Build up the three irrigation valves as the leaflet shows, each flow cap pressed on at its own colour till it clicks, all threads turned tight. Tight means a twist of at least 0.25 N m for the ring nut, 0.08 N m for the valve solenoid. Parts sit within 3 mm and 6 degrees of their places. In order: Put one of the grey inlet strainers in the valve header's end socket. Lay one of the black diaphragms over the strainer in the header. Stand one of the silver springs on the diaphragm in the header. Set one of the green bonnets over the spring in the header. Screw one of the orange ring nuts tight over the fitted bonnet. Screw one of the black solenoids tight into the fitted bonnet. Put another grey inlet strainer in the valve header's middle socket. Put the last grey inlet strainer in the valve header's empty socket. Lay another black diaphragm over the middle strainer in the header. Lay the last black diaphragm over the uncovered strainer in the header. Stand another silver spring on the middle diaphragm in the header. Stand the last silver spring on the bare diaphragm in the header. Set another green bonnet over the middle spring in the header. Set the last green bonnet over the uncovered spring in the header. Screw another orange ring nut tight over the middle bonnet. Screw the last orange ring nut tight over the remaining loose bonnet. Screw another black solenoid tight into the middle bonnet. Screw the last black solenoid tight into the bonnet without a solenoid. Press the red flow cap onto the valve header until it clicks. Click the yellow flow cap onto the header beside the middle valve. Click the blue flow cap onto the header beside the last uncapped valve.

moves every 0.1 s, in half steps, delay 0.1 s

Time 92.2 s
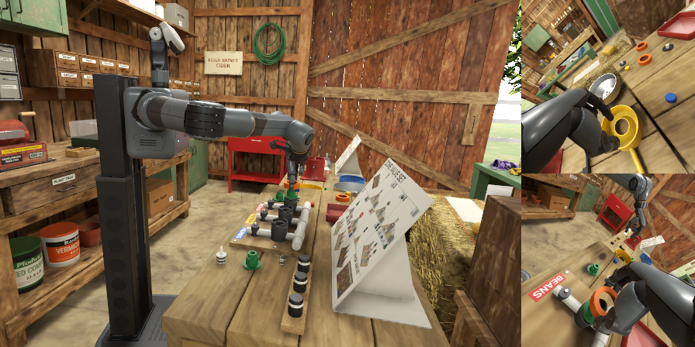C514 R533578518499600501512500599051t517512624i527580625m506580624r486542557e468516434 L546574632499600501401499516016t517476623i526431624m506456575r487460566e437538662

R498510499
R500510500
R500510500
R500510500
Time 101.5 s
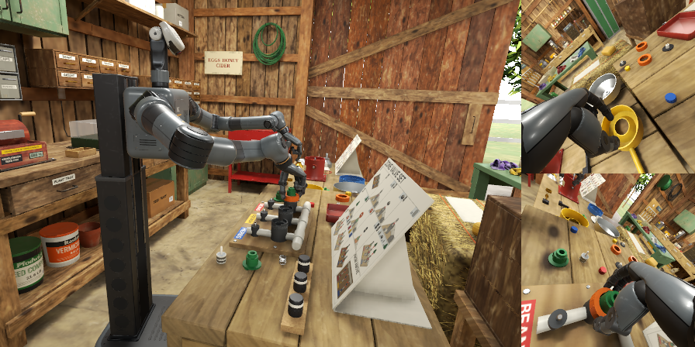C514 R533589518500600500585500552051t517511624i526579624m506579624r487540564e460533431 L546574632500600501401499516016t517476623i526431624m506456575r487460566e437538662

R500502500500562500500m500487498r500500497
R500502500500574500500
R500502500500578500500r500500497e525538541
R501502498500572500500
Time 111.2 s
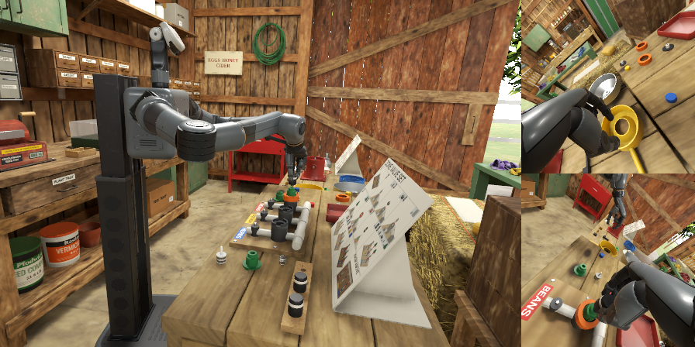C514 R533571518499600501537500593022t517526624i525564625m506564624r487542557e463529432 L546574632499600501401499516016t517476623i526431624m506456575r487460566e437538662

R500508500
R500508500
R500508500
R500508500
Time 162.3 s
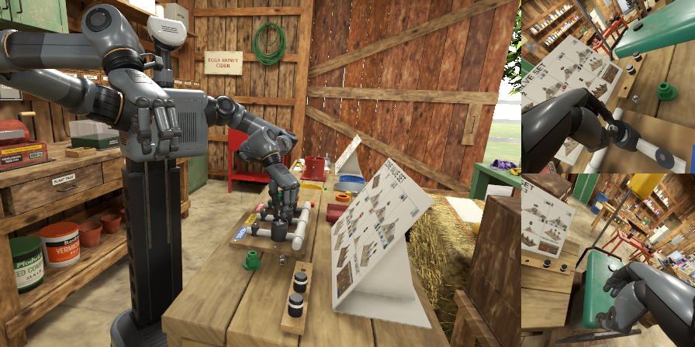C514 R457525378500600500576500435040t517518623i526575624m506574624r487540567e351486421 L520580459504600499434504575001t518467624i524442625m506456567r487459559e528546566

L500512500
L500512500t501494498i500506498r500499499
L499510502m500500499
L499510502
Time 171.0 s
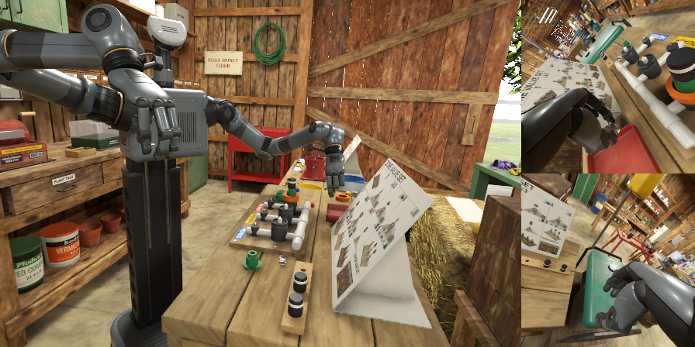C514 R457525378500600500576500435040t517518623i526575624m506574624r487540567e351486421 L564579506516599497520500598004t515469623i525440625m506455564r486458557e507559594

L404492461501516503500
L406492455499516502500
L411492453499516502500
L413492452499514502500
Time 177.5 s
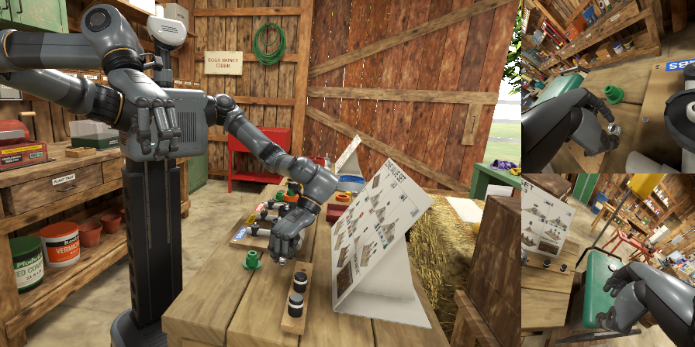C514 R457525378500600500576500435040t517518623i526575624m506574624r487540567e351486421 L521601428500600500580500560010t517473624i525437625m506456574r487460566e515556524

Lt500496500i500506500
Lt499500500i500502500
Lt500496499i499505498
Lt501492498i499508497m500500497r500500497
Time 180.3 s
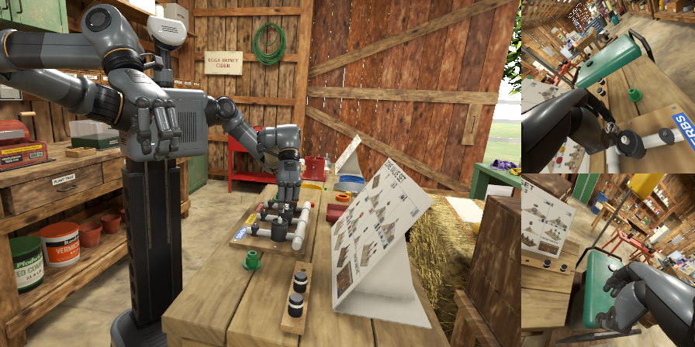C514 R457525378500600500576500435040t517518623i526575624m506574624r487540567e351486421 L521576457499600499491501600005t516470623i525441625m506456563r487458557e514566564

L499520508
hold
Lt504489497m500499500r500499500
hold
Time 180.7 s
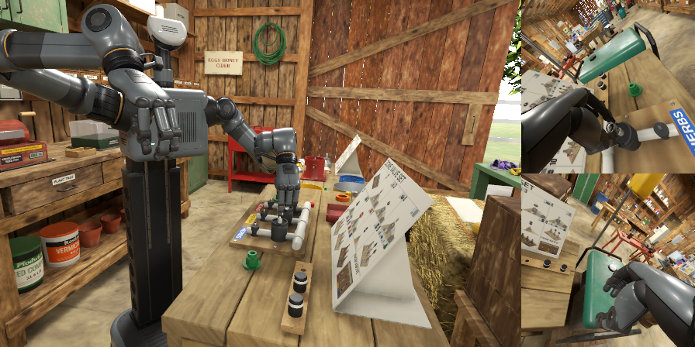C514 R457525378500600500576500435040t517518623i526575624m506574624r487540567e351486421 L521579459500600499488501599005t516470623i525441625m506455563r486458557e513567565

hold
L500504500
L500508500498500499500
L498508499
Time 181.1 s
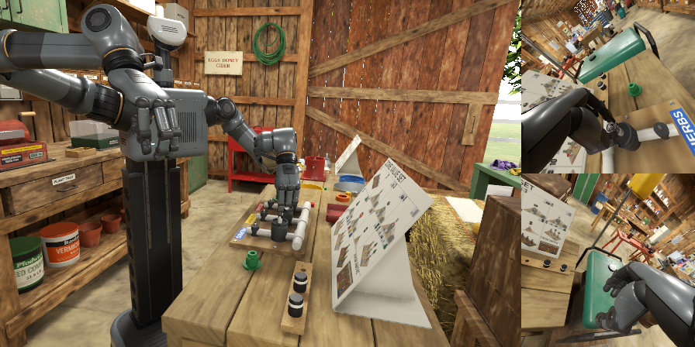C514 R457525378500600500576500435040t517518623i526575624m506574624r487540567e351486421 L521580459500600499488501599005t517470623i525441625m506455563r486457557e513567566

L498508499498500499500
L500510500
L500510500
L500508500
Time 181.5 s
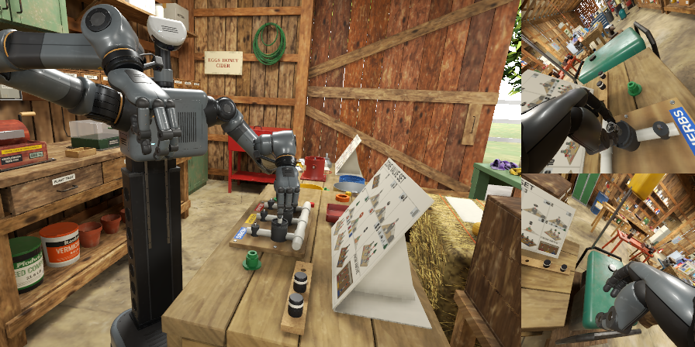C514 R457525378500600500576500435040t517518623i526575624m506574624r487540567e351486421 L521582458501600498488502599005t517470623i525441625m506455563r486457557e512568567

L500508500
L499508502
L499508502
L500508500
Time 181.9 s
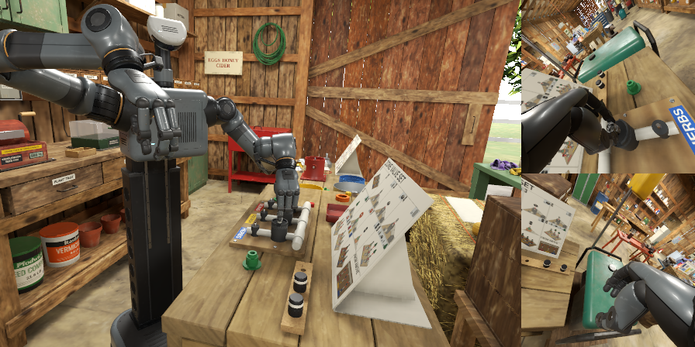C514 R457525378500600500576500435040t517518623i526575624m506574624r487540567e351486421 L521584459501600498488502599005t517470623i525441625m506455563r486457557e511568567

L500510500
L500510500
L500508500
hold
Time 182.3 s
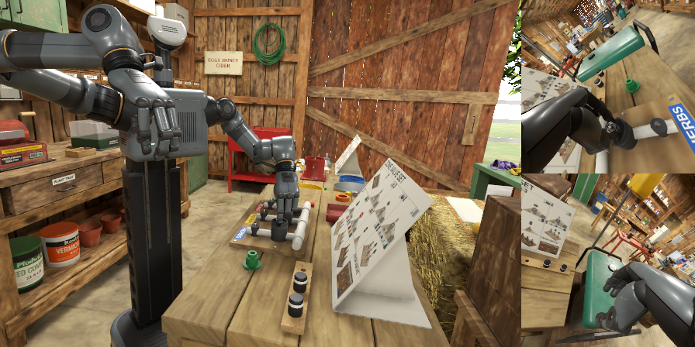C514 R457525378500600500576500435040t517518623i526575624m506574624r487540567e351486421 L521586458501600498488502599006t517470623i525441625m506455563r486457557e511569568

hold
L500506500t501495499i500506498
Lt500501500i500501500
Li500499500
L500504500t500502500i500498500
L500502500t500503500i500498500
L499498502t500504500i500497500
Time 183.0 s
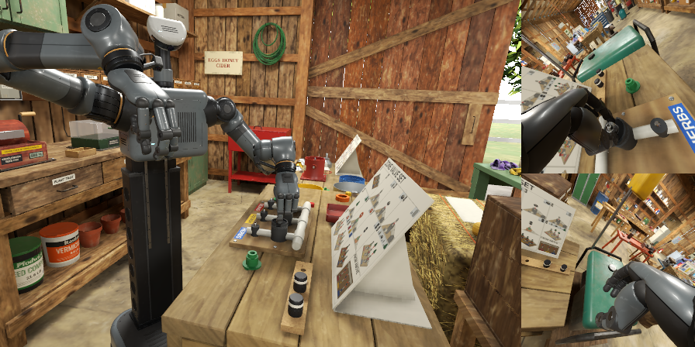C514 R457525378500600500576500435040t517518623i526575624m506574624r487540567e351486421 L521586458501600498488502599008t517471623i525439625m506455563r486457557e511569568

L499478502t500510500i501489500m500501504r500501504
L506452502500498500500t500518500i501484499m500502507r500502506
L525430507500492500500t500520500i502482500m500502507r500503507
L548422513500486500500t500518500i502483500m500500507r500502506
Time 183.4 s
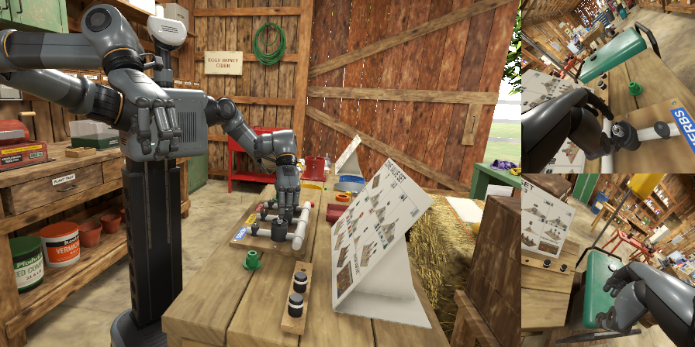C514 R457525378500600500576500435040t517518623i526575624m506574624r487540567e351486421 L523577459501600498486502599030t517486623i526424625m506457570r487459562e514566566

L572426520502482501500t500512500i501486500e524478487
L587436525501480503500t500506500m500499503r500500503
L590444526502480501500t500502500m500500502
L592446527503480499500
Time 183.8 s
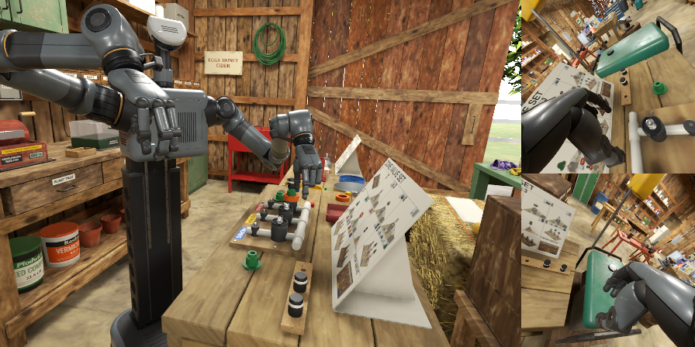C514 R457525378500600500576500435040t517518623i526575624m506574624r487540567e351486421 L541562465500600499471501596048t517498623i527410625m506456574r487460566e519561564

L592446527500480500500
L590446526500482500500
L592446527503482499500
L589448526503482499500
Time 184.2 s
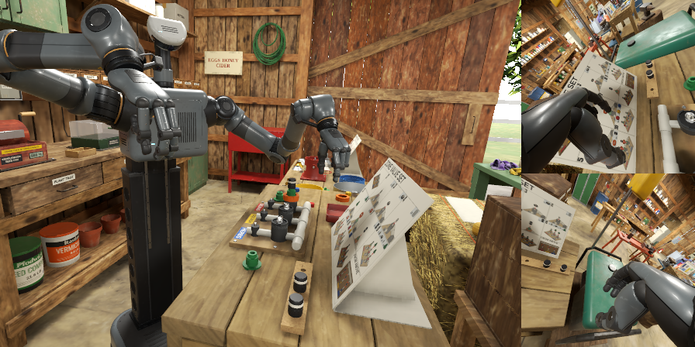C514 R457525378500600500576500435040t517518623i526575624m506574624r487540567e351486421 L561550471499600500458500591048t517498623i528410625m506456575r487460567e525553562

L571458521500484500500
L550470514500488500500
L527484508
hold
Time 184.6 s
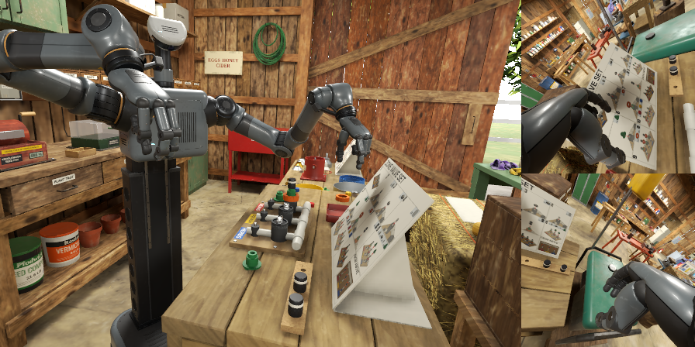C514 R457525378500600500576500435040t517518623i526575624m506574624r487540567e351486421 L573543474499600500451499587048t517498623i528410625m506456575r487460567e528547560

hold
hold
B500500503
B500500514
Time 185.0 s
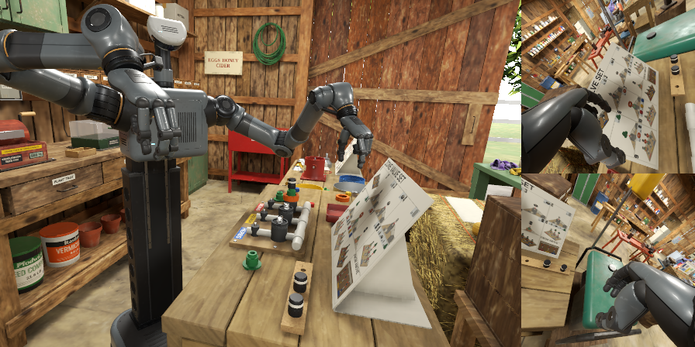C514 R457525378500600500576500435040t517518623i526575624m506574624r487540567e351486421 L573543475499600500450500587048t517498623i528410625m506456575r487460567e528547561

B500500530
R503500503 L502500505 B500500546
R507498505 B500500557
B500500565
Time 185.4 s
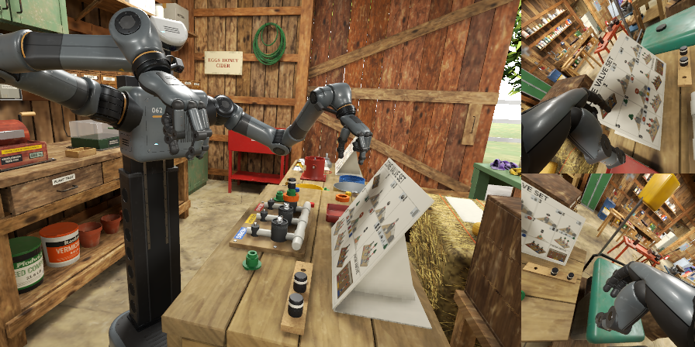C514 R476525386500600500583500444040t517518623i526575624m506574624r487540567e366486415 L579543496499600500440500580048t517498623i528410625m506456575r487460567e524547575

L501500503 B499500569
R499500502 B499500571
L497498501 B500500570
B500500565
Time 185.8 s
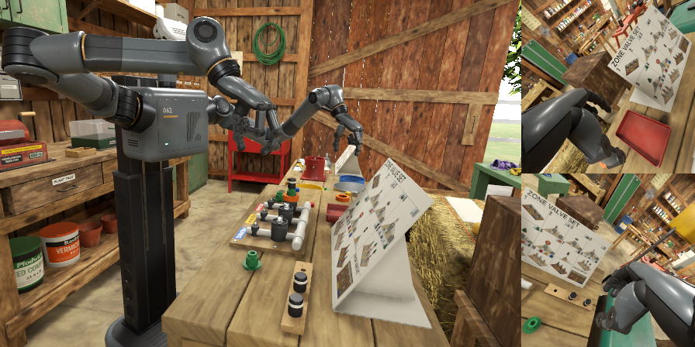C514 R510525407500600500594500466040t517518623i526575624m506574624r487540567e392486409 L583543538499600500423500564048t517498623i528410625m506456575r487460567e512547600

B500500557
R499500497 B500500545
L497498497 B500500531
L498498495 B500500516
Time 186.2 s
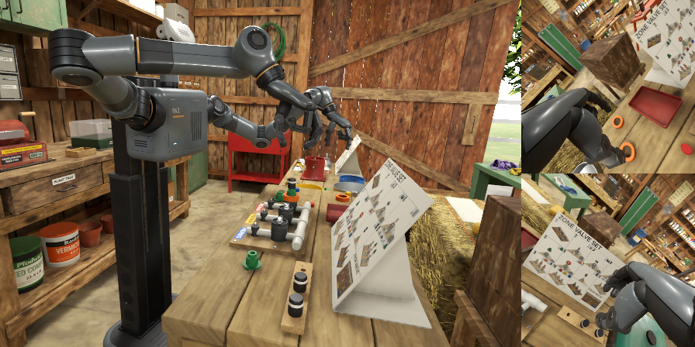C514 R525525421500600500597500477040t517518623i526575624m506574624r487540567e411486408 L582543560499600499416500554048t517498623i528410625m506456575r487460567e502547614

R496500494 L498498493
hold
hold
R499500502
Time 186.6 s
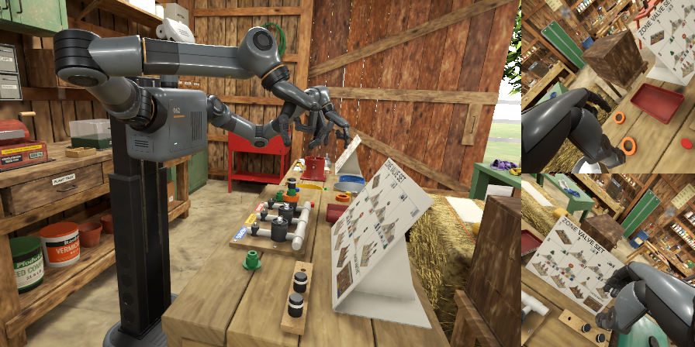C514 R525525420500600500598500478040t517518623i526575624m506574624r487540567e412486408 L581543560499600500415500553048t517498623i528410625m506456575r487460567e501547615

hold
hold
L500500500
hold
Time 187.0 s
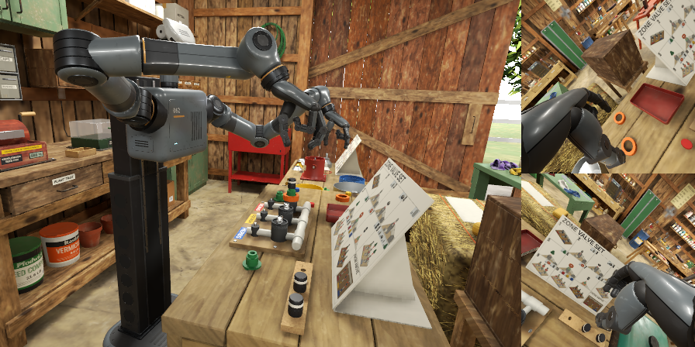C514 R525525421500600500598500478040t517518623i526575624m506574624r487540567e411486408 L581543560499600500415500553048t517498623i528410625m506456575r487460567e501547615

hold
hold
R493518502500506500500t500503500i500499500
R483540505500514500500t501507500i500497500m500498500r500500498
R473562503500520500500t500502500i500499500m500499500r500499500
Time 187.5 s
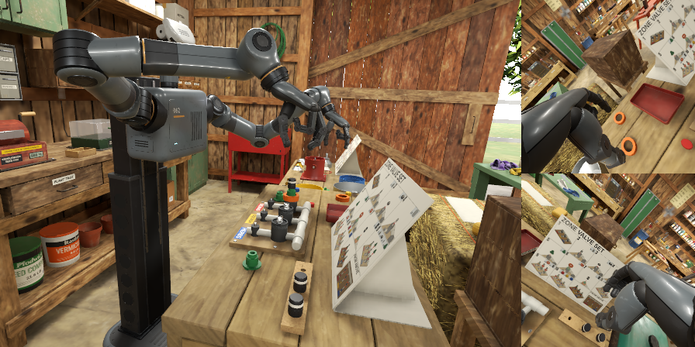C514 R524528421500600500597500475038t517520623i526574624m506574624r487540567e410487408 L582543560499600500415500553048t517498623i528410625m506456575r487460567e501547615

R467578503500524500500t500499500m500500501r500500501
R464586506500528500500i500501500r500500501
R463590508500530500500
R465590509500530500500
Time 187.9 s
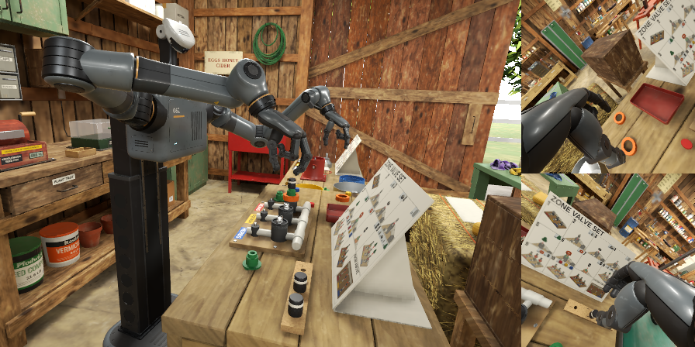C514 R516545422500600500590500456037t517520623i526573624m506574625r487540567e406491407 L581543560499600500415500553048t517498623i528410625m506456575r487460567e501547615

R463590508500530500500
R463592508500530500500e504518495
R466592507500530500500
R468590505500530500500
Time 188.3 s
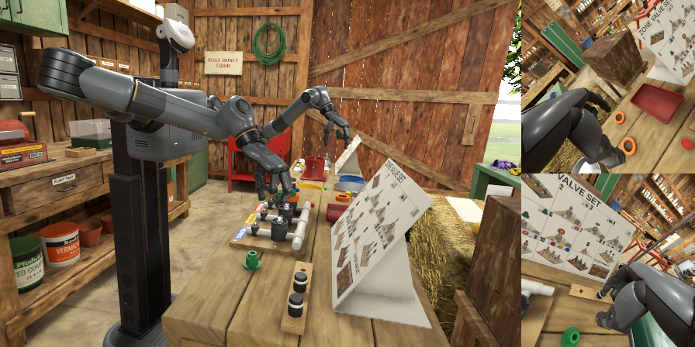C514 R507568424500600499576500435037t517520623i526574624m506574625r487540567e406496405 L581543560499600500415500553048t517498623i528410625m506456575r487460567e501547615

R468592505502528501500
R475590506500524500500
R480588503500520500500
R489572502500512500500e526530499
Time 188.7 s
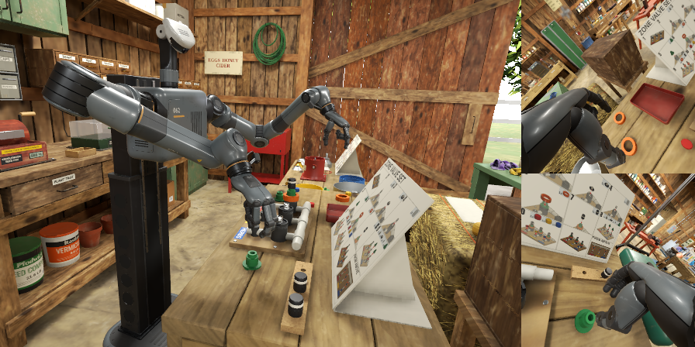C514 R501588425500600500562500421037t517520623i526574624m506574625r487540567e411505404 L581543560499600500415500553048t517498623i528410625m506456575r487460567e501547615

R495550502e519520501
R497526501e505510498
Re502504501
hold
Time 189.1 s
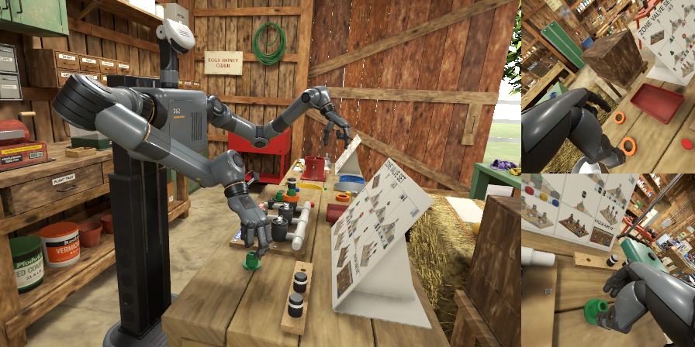C514 R501595425500600500560500420037t517520623i526574624m506574625r487540567e414507404 L582543560499600500415500553048t517498623i528410625m506456575r487460567e501547615

hold
hold
hold
R500508500t500504500i500496500m500494499
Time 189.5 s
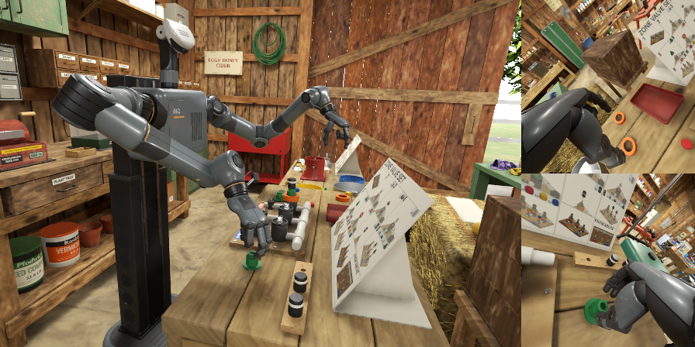C514 R501595425500600500561500420037t517520623i526574624m506574625r487540567e414507404 L581543560499600500415500553048t517498623i528410625m506456575r487460567e502548615

R498516499503500499500
R497518501t500504500i500496500
R498516499500500500500t500503500i500496500m500495500
Rt500503500i500496500
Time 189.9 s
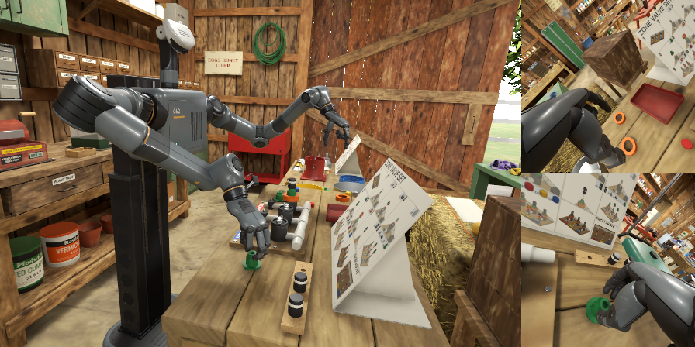C514 R500598425500600501561500420029t517524623i526570624m506568624r487540567e414509404 L581543560499600500415500553048t517498623i528410625m506456575r487460567e502548615

R500502500t500500501i500496500m500496500
Rt500498500i500496500m500495500
Ri500496500
Ri500496500m500501500
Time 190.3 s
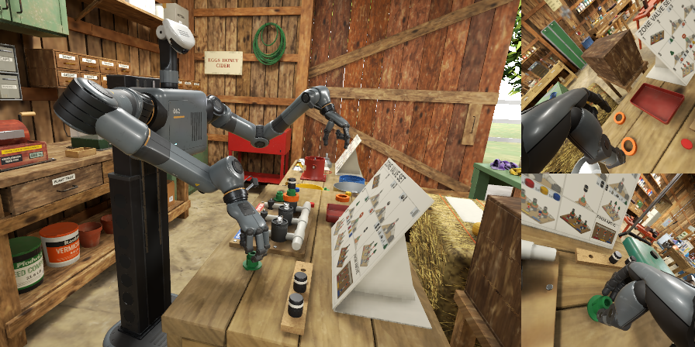C514 R500599425500600500561500420024t517524624i525565624m506563625r487540567e414509404 L581543560499600500415500553048t517498623i528410625m506456575r487460567e502548615

Ri500496500
Ri500495500
Rt500505499i500499499m500497499
R500496500t501508499i500499499m500495499r500500497
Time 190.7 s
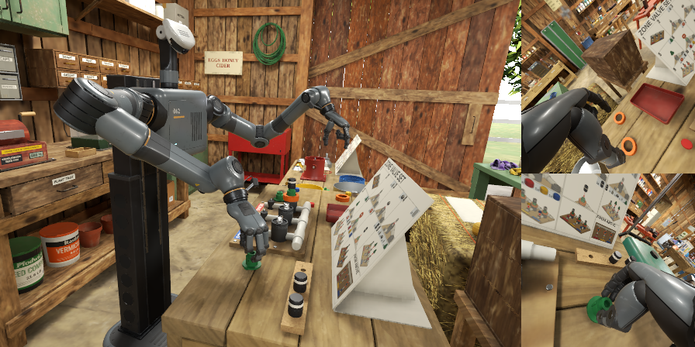C514 R500599425500600500561500420024t517522623i525561625m506565624r487540567e414509404 L581543560499600500415500553048t517498623i528410625m506456575r487460567e502548615

R500478500
R501456503i500498499r500500497
R503432510500498500500t500506499i500497499m500495498r500500497
R506414519500496500500t500507499i500496499m500494498r500500497
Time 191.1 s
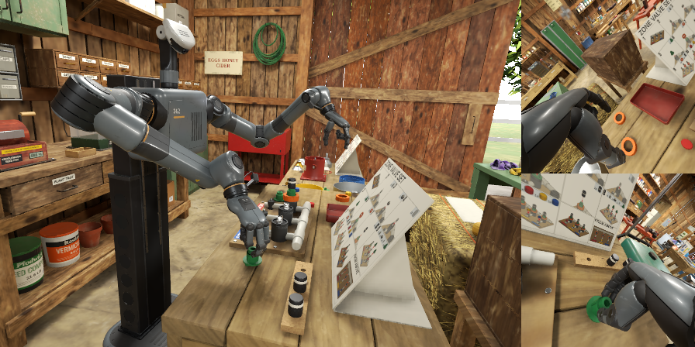C514 R501592425500600500561500421019t517526623i525561624m506563624r487540564e412505404 L581543560499600500415500553048t517498623i528410625m506456575r487460567e502548615

R517416540500490500500t500508498i500496499r500500497e503466503
R527430561499484502500r500500497e530472506
R534452576499484502500
R538470588500484500500t501507499r500501497
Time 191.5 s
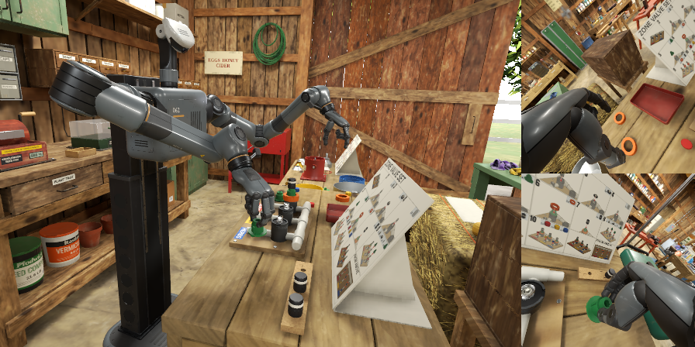C514 R506574438500600500568500427018t516527623i525561624m506562625r487540560e417500405 L581543560499600500415500553048t517498623i528410625m506456575r487460567e501547615

R541482593500482500500
R541488593500482500500t501508499m500494498e580504520
R541490593500482500500t500508498r500501499e580504525
R541490593500482500500t500510497i500497499e581504534
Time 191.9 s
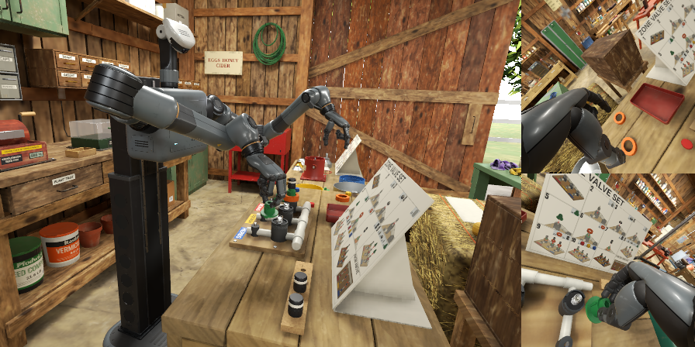C514 R514571456500600500577500436016t517528623i525560624m506561624r487541557e434501410 L581543560499600500415500553048t517498623i528410625m506456575r487460567e501547615

R540490595502482501500i500496499m500494497r500501499e579504539
R541490593500484500500t500511497i500495499m500492497e576506543
R539498591501484498500e572508547
R535508585501484498500
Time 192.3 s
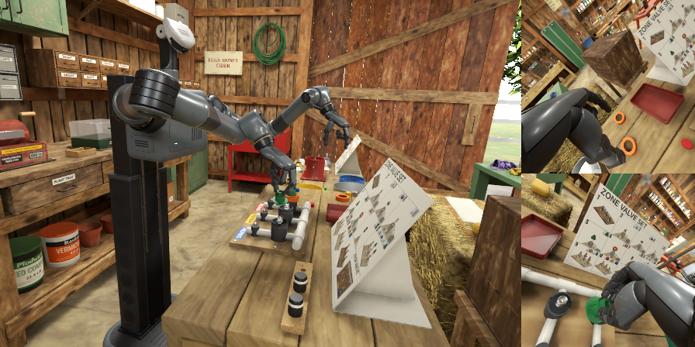C514 R523570477499600499584500446015t517528623i525559624m506561624r486542556e451502419 L581543560499600500415500553048t517498623i528410625m506456575r487460567e501547615

R524522558500490500500
R512532530
R503524510503498499500
hold
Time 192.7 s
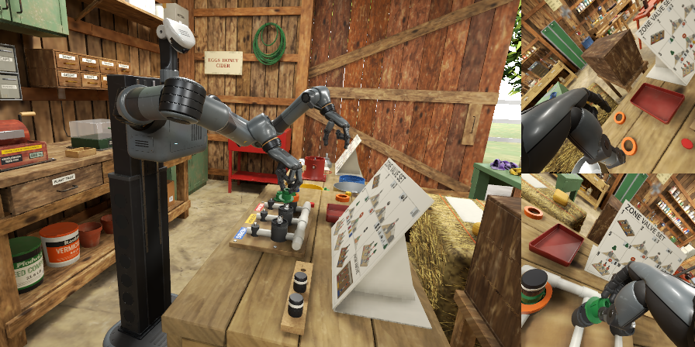C514 R527575489499600499588501452015t517528623i525559624m506561625r486542556e458506424 L582543560499600500415500553048t517498623i528410625m506456575r487460567e501547615

hold
hold
hold
hold
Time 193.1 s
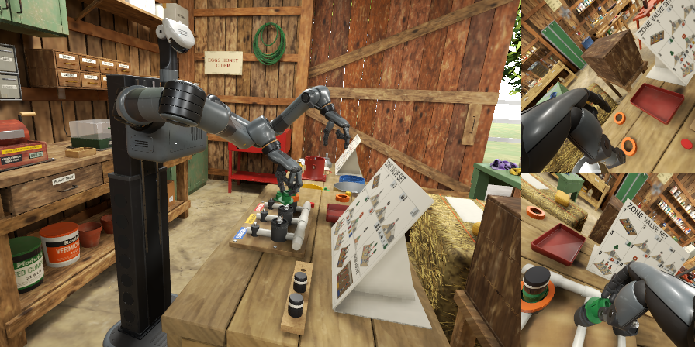C514 R527575488500600500588500452015t517528623i525559624m506561625r486542556e457506424 L581543560499600500415500553048t517498623i528410625m506456575r487460567e501547615

hold
hold
hold
R500500500494502500500
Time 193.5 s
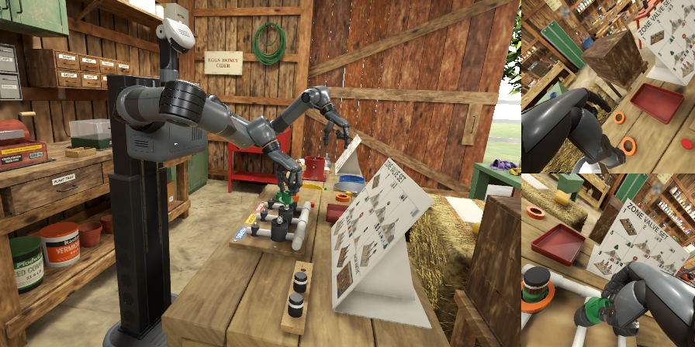C514 R527575488500600500588500452015t517528623i525559624m506561625r486542556e457506424 L581543560499600500415500553048t517498623i528410625m506456575r487460567e501547615

R500500500485502499500
R501500503478500496500i500497499m500491496
R499502508475500497500
R498504510480500497500
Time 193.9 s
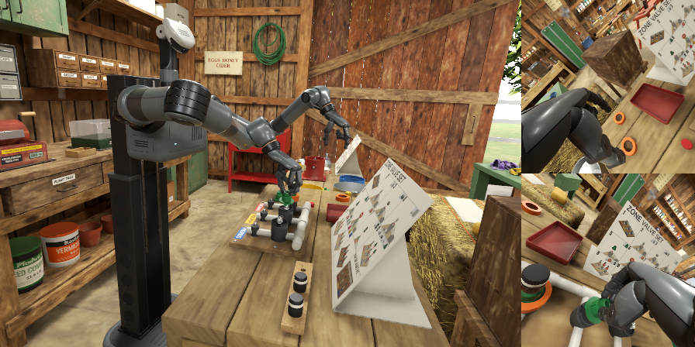C514 R527575488501599488587493452015t517528623i525559624m506561624r486542556e462506429 L581543560499600500415500553048t517498623i528410625m506456575r487460567e501547615

R500506506490500498500
R498510499
R499512497e502500505
R500512500
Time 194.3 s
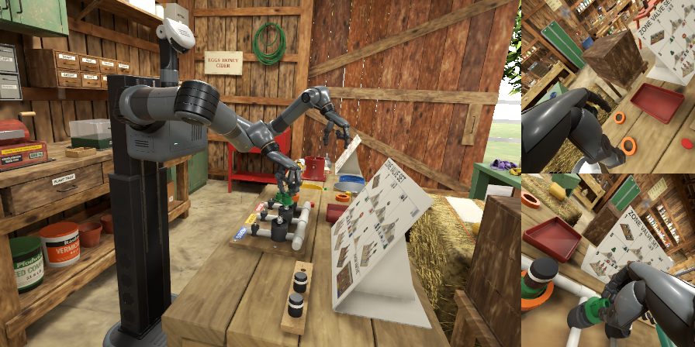C514 R527577489502598481587489452015t517528623i525559624m506561624r486542556e464506431 L581543560499600500415500553048t517498623i528410625m506456575r487460567e502548615

R499510502
R499510502
R498510499
R498510499
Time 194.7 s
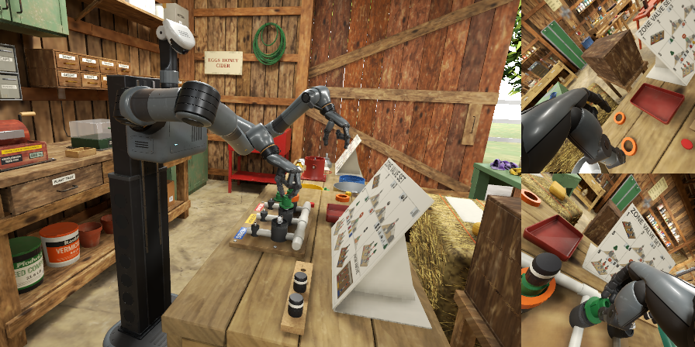C514 R527580489502598481587489453015t517528623i525559624m506561624r486542556e464507432 L581543560499600500415500553048t517498623i528410625m506456575r487460567e502548615

R500510500
R500508500
R500504500
hold
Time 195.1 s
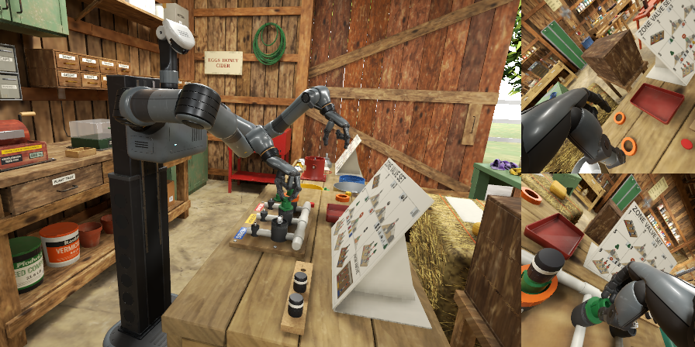C514 R527581489502598481587489453015t516528623i525559624m506561624r486542556e465508432 L581543560499600500415500553048t517498623i528410625m506456575r487460567e502548615

hold
R500506500t500506499i500498500m500495498
Rt500501500i500499500m500499500
Rt500499500i500501500m500501500
R500504500t500498500i500502500m500501500
Rt500498500i500503500m500502500
R499496497t500497500i500503500m500502500
R498478499t501491500i501511500m500511499r500499503
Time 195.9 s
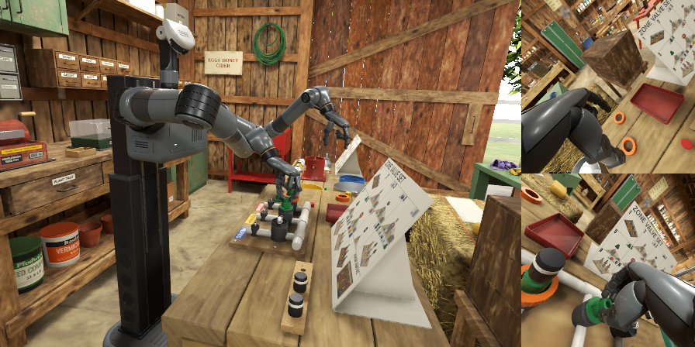C514 R527581489502598481587489453021t516526623i525561624m506564625r486542556e464508432 L581543560499600500415500553048t517498623i528410625m506456575r487460567e502548615

R499458502t501490501i501512501m500511500r500499505
R493442512500494500500t501494501r500500506e493464495
R484436526502486501500t500500501m500503500r500499506
R476452542503476503500t500502500i500502500r500499505
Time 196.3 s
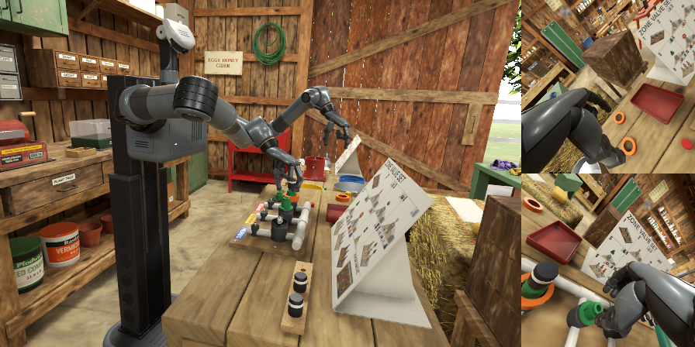C514 R525569492503598482590490457040t517517624i526573625m506574625r487542563e463502431 L582543560499600500415500553048t517498623i528410625m506456575r487460567e502547615

R469474557503468503500r500499504
R467494561505466504500
R467508562505466504500
R469518563505466504500e510508512
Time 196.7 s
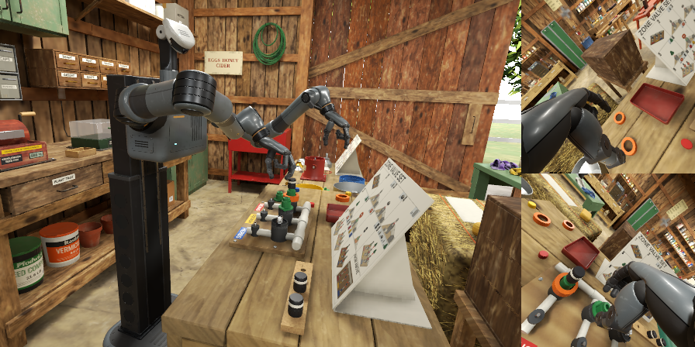C514 R518567505504599486598493481038t517519624i526574625m506574624r487541566e463501431 L581543560499600500415500553048t517498623i528410625m506456575r487460567e502547615

R472522566505466504500e515508518
R479522569505466504500e518510521
R486524569505466504500
R496524569505468504500
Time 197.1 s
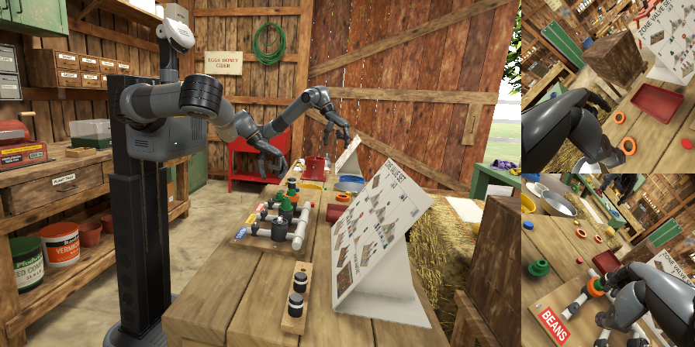C514 R513572520504599490600497507038t517519624i526574625m506574624r487541567e467503436 L581543560499600500415500553048t517498623i528410625m506456575r487460567e501547615

R504524570505466504500
R511522568505466504500
R518522566505466504500e519512530
R525522565506466502500e519512537
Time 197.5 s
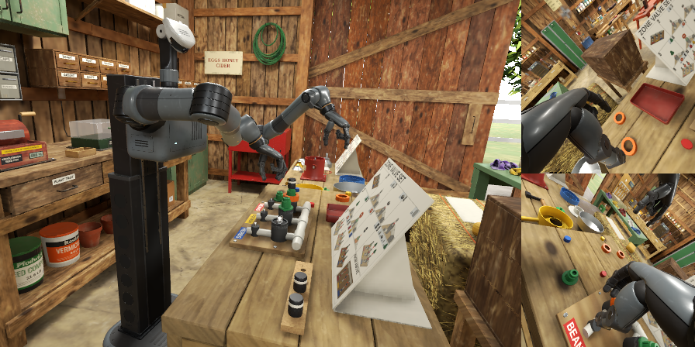C514 R515577536503600494595499532038t517519624i526574625m506574624r487541567e472507443 L581543560499600500415500553048t517498623i528410625m506456575r487460567e501547615

R531522562506466502500e518514538
R533526561505468504500
R532532558507468505500
R528542553508468503500
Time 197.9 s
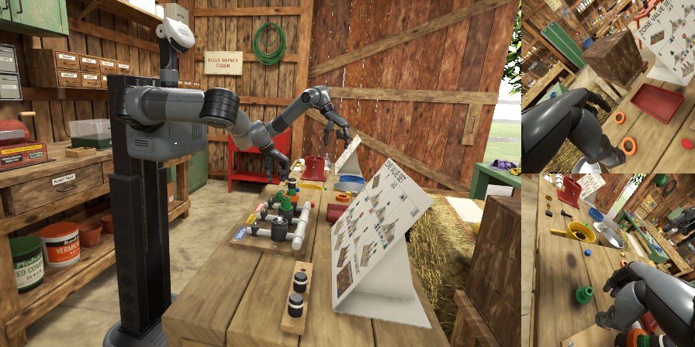C514 R522583550501600498583501555038t517519624i526574625m506574624r487541567e476511453 L581543560499600500415500553048t517498623i528410625m506456575r487460567e501547615

R523550542506472502500
R516552527502484501500
R509546512
R502528501
